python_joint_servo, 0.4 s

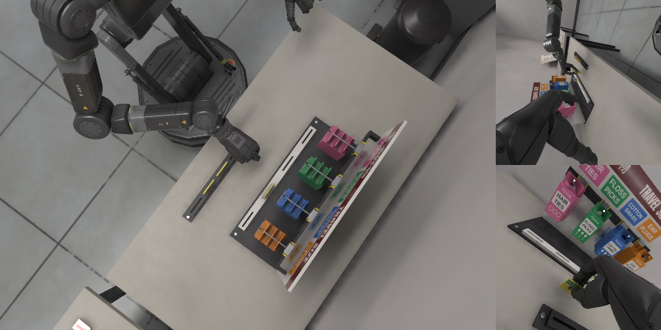R joints 10 29 -37 105 -8 -58 48, 460 -171 70, 24 -3 -97, 97 2 24, 0, tips 15 39 124, 24 54 126, 6 54 124, -10 43 56, -22 42 51. L joints 6 81 -36 130 67 -20 -60, 357 242 202, 66 0 -75, 0 100 0, 96, tips 15 12 123, 24 -106 124, 7 -107 125, -10 -40 65, -21 -39 59. Torso joints 393. Base. Camera 572 -341 1302, -8 11 -99, 80 60 0
right.servo_j([0.171, 0.502, -0.653, 1.839, -0.140, -1.011, 0.839])
right.gripper.move(0.000)
right.move_thumb(0.015, 0.039, 0.124)
right.move_index(0.024, 0.054, 0.126)
right.move_middle(0.006, 0.054, 0.124)
right.move_ring(-0.010, 0.043, 0.056)
right.move_little(-0.022, 0.042, 0.051)
left.servo_j([0.097, 1.414, -0.628, 2.265, 1.162, -0.355, -1.050])
left.gripper.move(0.096)
left.move_thumb(0.015, 0.012, 0.123)
left.move_index(0.024, -0.106, 0.124)
left.move_middle(0.007, -0.107, 0.125)
left.move_ring(-0.010, -0.040, 0.065)
left.move_little(-0.021, -0.039, 0.059)
torso.move(0.393)
base.move(0.000, 0.000, 0.000)

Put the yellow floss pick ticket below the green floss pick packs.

right.servo_j([0.440, 0.292, -0.718, 1.493, -0.149, -1.004, 0.758])
right.move_thumb(0.017, 0.053, 0.119)
right.move_index(0.022, 0.046, 0.123)
right.move_middle(0.006, 0.048, 0.122)
right.move_ring(-0.010, 0.043, 0.055)
left.servo_j([0.097, 1.415, -0.627, 2.267, 1.164, -0.355, -1.050])
left.move_thumb(0.016, 0.012, 0.123)
left.move_middle(0.007, -0.106, 0.125)
left.move_ring(-0.010, -0.040, 0.066)
left.move_little(-0.021, -0.039, 0.060)
